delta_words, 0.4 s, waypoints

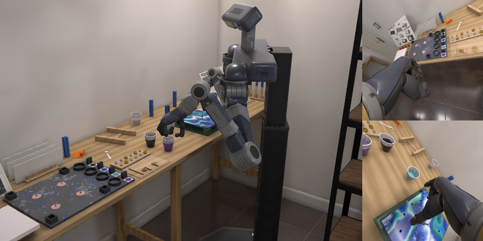R 74 800 2231, 0 100 0, -99 0 13, 72, tips 15 -12 123, 15 106 124, 6 44 75, -10 40 66, -22 39 59. L -38 661 1501, 0 100 0, 99 0 -12, 15, tips 17 -26 107, 17 -68 108, 6 -44 74, -10 -40 66, -21 -39 60. Base. Camera 934, 0 36 93, 100 0 0

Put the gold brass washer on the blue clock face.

R right 3 away 2 tipaway 0 close 1t500500500i500500500m500500500r500500500l500500500 L right 3 up 2 away 2 tipaway 0 open 1t500500500m500500499r500500500l500500500 B524539500
